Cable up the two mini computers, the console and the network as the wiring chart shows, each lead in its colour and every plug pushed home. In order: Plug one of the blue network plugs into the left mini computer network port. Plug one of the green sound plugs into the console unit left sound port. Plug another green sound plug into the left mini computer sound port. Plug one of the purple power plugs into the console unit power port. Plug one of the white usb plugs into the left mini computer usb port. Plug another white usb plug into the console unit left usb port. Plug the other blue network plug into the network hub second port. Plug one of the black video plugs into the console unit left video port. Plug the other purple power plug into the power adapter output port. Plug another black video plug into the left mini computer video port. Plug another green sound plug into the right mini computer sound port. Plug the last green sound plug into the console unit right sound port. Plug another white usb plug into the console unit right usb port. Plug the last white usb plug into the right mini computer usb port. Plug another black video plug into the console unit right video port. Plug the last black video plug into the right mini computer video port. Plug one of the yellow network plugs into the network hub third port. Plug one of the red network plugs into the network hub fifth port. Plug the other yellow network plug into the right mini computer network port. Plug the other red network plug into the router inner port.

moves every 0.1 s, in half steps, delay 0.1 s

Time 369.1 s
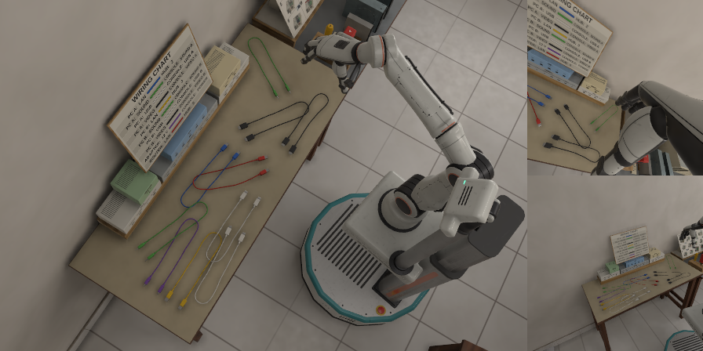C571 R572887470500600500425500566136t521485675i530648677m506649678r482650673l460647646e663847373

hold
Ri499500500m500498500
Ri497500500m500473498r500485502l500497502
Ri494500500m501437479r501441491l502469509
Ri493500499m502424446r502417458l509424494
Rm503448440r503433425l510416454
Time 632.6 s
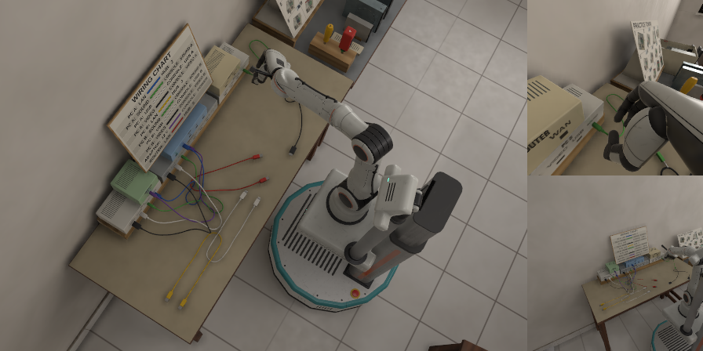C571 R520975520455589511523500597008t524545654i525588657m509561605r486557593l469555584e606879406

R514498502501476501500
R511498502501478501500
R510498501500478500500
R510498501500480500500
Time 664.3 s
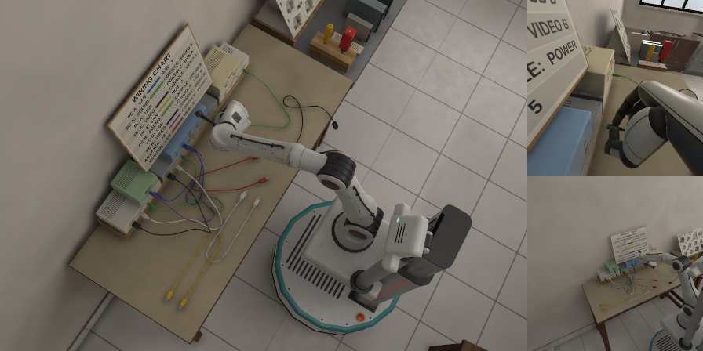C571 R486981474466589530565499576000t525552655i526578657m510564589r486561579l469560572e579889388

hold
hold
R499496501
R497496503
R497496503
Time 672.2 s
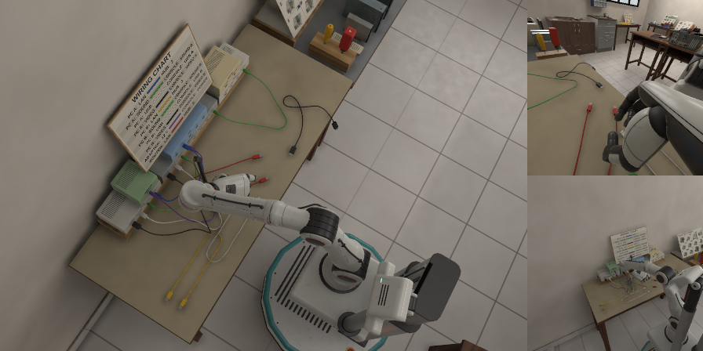C571 R500971407499589546600500502013t524542654i524592657m509562605r486557594l470555584e565888344

R509514473499538499500
R509518473500538500500
R510522474499538501500
R510526474499538501500
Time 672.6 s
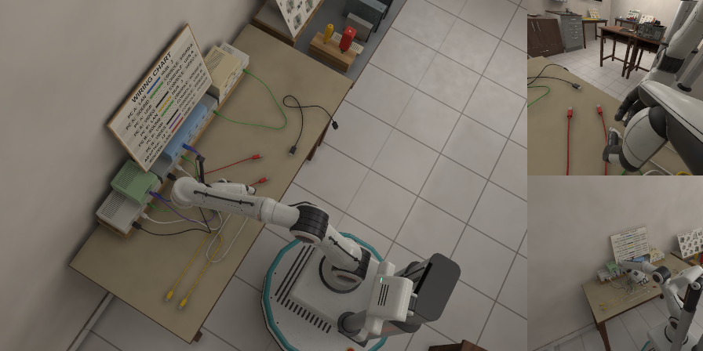C571 R503975401512589544597500474013t524542654i524592657m509562605r486557594l470555584e558893347

R510532474499538501500
R510538474500538500500
R509542478499530499500
R507542484499522501500
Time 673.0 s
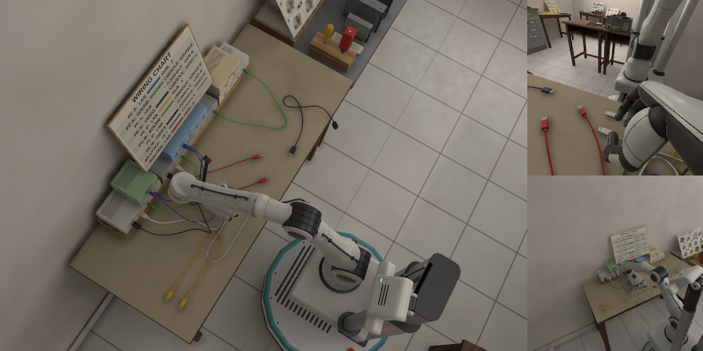C571 R505982395524589540585500448013t524542654i524592657m509562605r486557594l470555584e553897350

R505526491499512501500
hold
R503498500
hold
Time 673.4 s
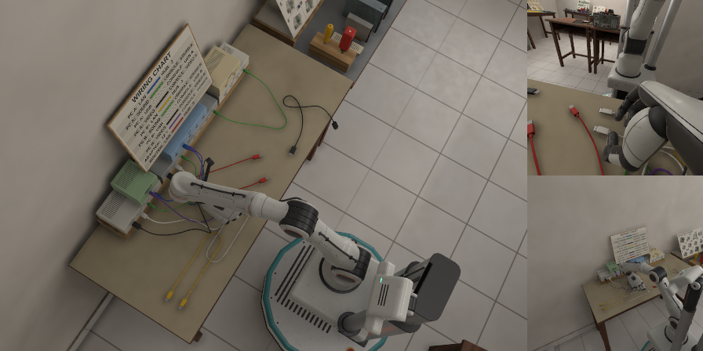C571 R506987393527589537581500441013t524542654i524592657m509562605r486557594l470555584e551899352

hold
hold
R513516515499504501500
R521534528499508501500
R518542525
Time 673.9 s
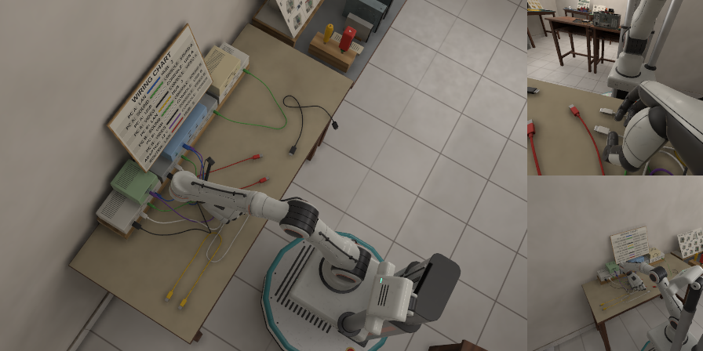C571 R507989394527589537580500440013t524542654i524592657m509562605r486557594l470555584e551899353

R509536511500502500500
R506520503
hold
hold
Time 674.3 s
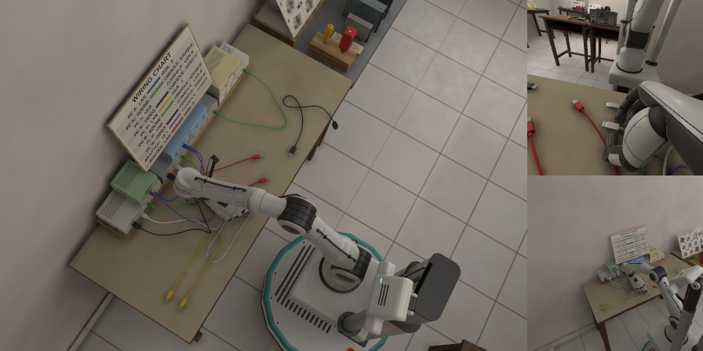C571 R509996398528589536578500438013t525542654i524591656m509562605r486557594l470555584e550901355

Rt500502501i500498501
R501502501t500504501i501496501
Ri501495500
Rt499504500i500495500
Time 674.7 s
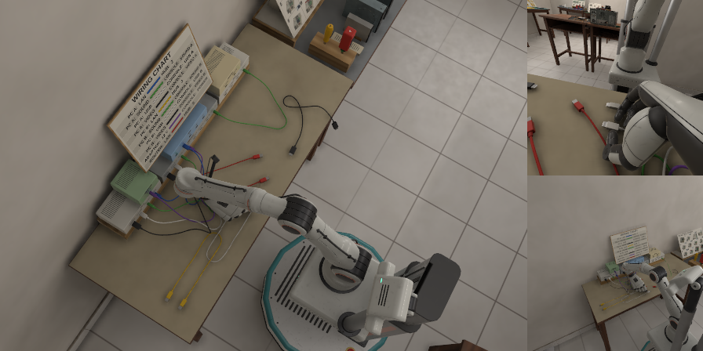C571 R509996398528589536579500438010t525544655i525589657m509562605r486557594l470555584e550901355

Rt499503500i500495500
Ri500495500
Rt499503500i500495500
Rt500503500i501495500
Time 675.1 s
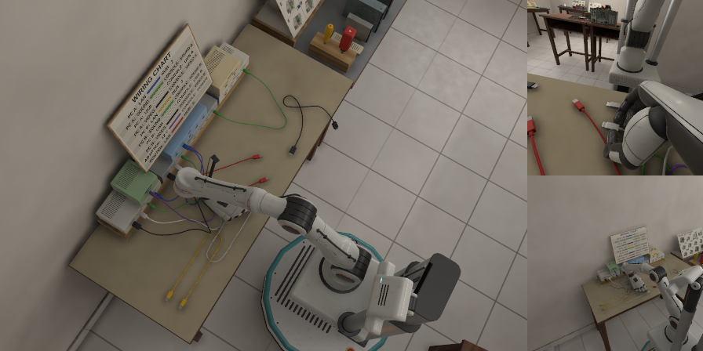C571 R509996398528589536579500438004t525547655i525583657m509562605r486557594l470555584e550901355

Rt499499500i500499500
Rt500503498i501497498m500500499r500500498l500500499
Rt500506497i501494496m500499495r500500496l501500496
Rt500509497i501491496r500500496
Rm500500495r500500496l501501496
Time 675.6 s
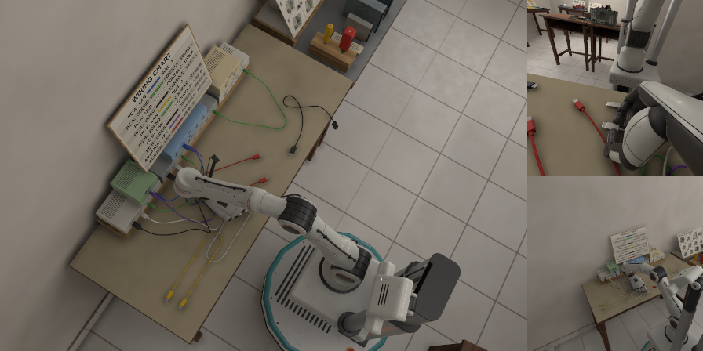C571 R509996398528589536579500438002t525548654i526581656m509562603r486557592l470555583e550901355

Rm500500495r500500496l501501496
Rt500509497r500500496
Rm500500496r500501496l500501497
Rm500500496r500501496l500501497
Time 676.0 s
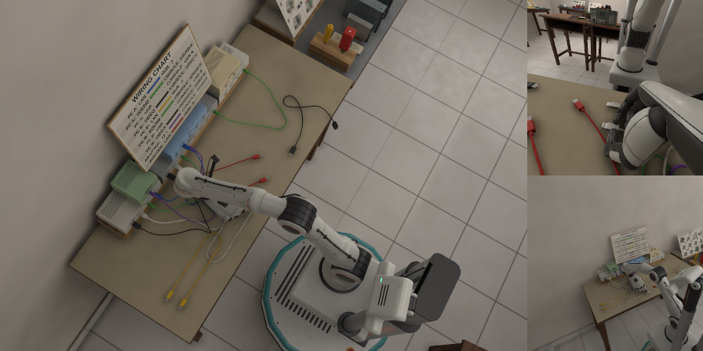C571 R509996398528589536579500438001t525548654i526580656m509561597r486557587l470556578e550901355

hold
Rm500501496r499501497l500501497
hold
Rm500501497r499502498l500501498
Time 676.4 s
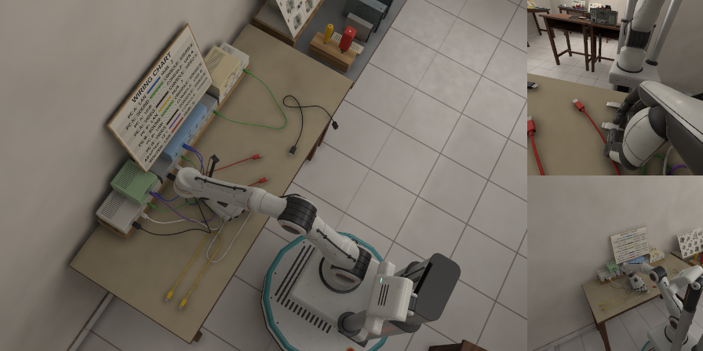C571 R509996398528589536579500438002t525548654i526580656m509562592r486558582l470558574e550901355

R503496500t501511496i502490495m500502499l500501499
R503478503500498500500t501515494i503487493r500502499
R502456510500492500500t501513495i502488494m500501499r500502499
R498442523500480500500t501511496i502489495r500502498
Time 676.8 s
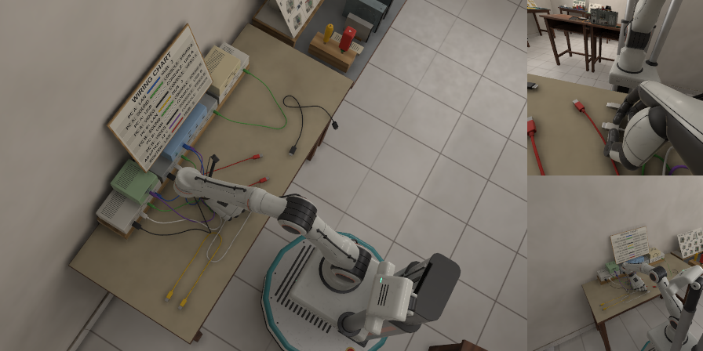C571 R509995398528589536579500439002t525549654i526580656m509564590r486560580l469559572e550900355

R496442537500470500500t501512495i502488494
R494446544499464499500t502514494i503486493
R494452547500462497500i502486492
R494462547503464497500
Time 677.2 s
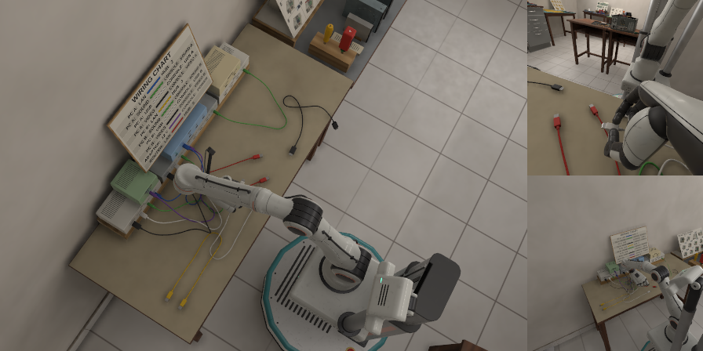C571 R507983405520590539590500456002t525549654i527580657m509564589r486561579l469559572e554897353

R494470547504464498500
R494480547501462499500
R494486547501462499500
R494492547503462500500
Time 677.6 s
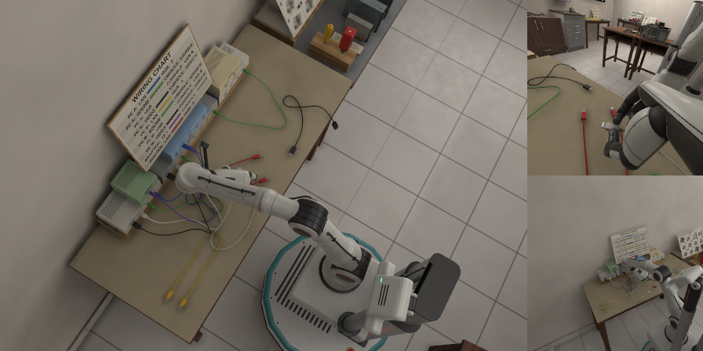C571 R505976416509590543598498482002t525549654i526580657m509564589r486561579l469559572e558894352

R494496547503462500500
R494496547503462500500
R494498547501462499500
R496498545501462499500
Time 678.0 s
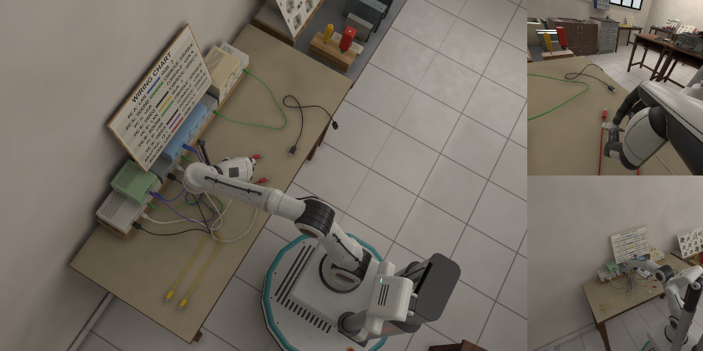C571 R502976426497589545599498510002t525549654i526580657m509564589r486561579l469559572e563891350

R496498545503462500500
R494496547501462501500t501515493
R494496547501462501500
R494498547503462500500
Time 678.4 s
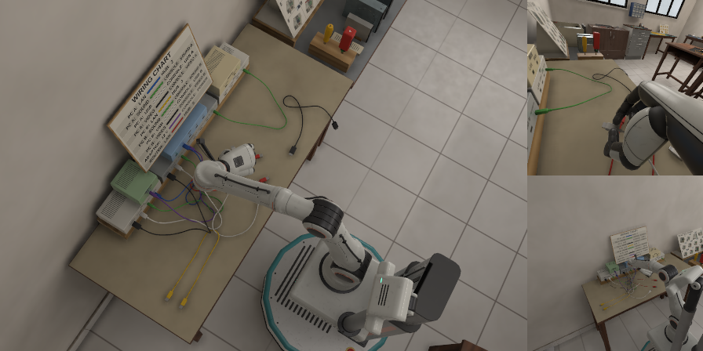C571 R500976436486590542593497538002t525549655i526580657m509564589r486561579l469559572e568888350

R494500547503464500500
R494502547501464501500
R493502548501462501500
R487506551501462501500
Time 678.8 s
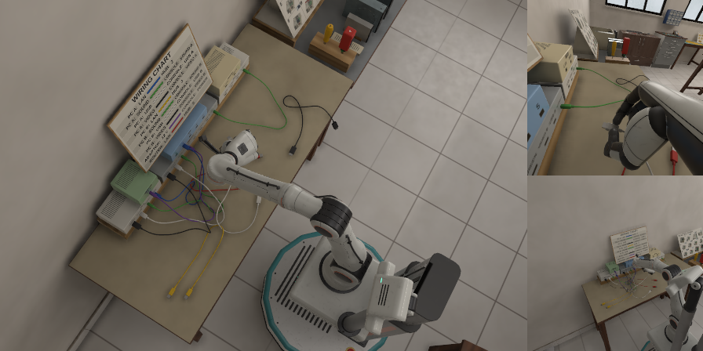C571 R498977446476590537579496561002t525549654i526580657m509564589r486561579l469559572e574886350

R479510554503464500500
R470514546501476501500
R467514535503488503500
R477510519
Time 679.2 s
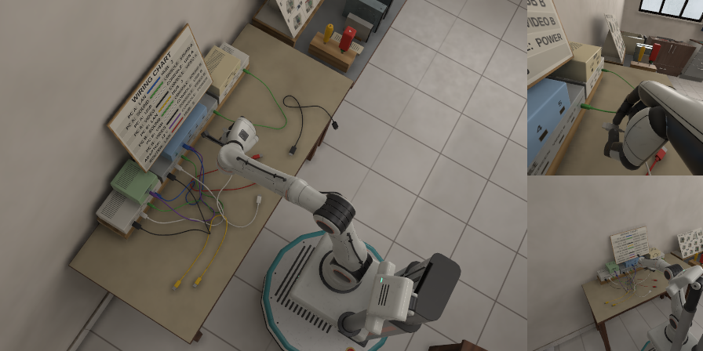C571 R492979457468590530561496579002t525549654i526580657m509564589r486561579l469559572e575886353

hold
Rt501513494i503487493
Rt500508496i502492495
Rt500506497i501493496
